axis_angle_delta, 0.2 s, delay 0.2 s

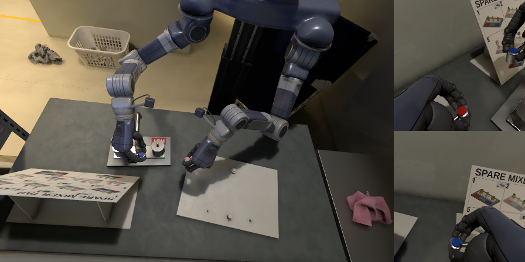R 558 -254 182, 4 41 -91, 100 -9 0, 18, tips 15 29 124, 24 62 125, 6 62 125, -10 42 56, -22 41 51. L 509 -96 138, -6 -42 -91, -100 7 4, 18, tips 15 -31 124, 24 -63 125, 6 -63 125, -10 -43 56, -22 -42 51. Base. Camera 805 -75 828, -52 -2 -85, -24 96 12

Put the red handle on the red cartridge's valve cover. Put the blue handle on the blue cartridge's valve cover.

right position: -2.8 -9.8 -0.6; rotation: -0.21 0.11 0.97 3.2; gripper: 0.3; thumb: 0.2 2.0 -0.7; index: -0.2 -1.2 -0.4; middle: 0.0 -1.0 -0.4; ring: 0.0 0.0 0.0; little: 0.0 0.0 0.0
left position: -3.6 -8.7 1.3; rotation: 0.20 0.19 0.96 3.2; gripper: 0.3; thumb: 0.2 -1.9 -0.6; index: -0.1 0.9 -0.2; middle: 0.0 1.0 -0.4; ring: 0.0 0.1 0.0; little: 0.1 0.1 0.0
base: 0.0 0.0 0.0
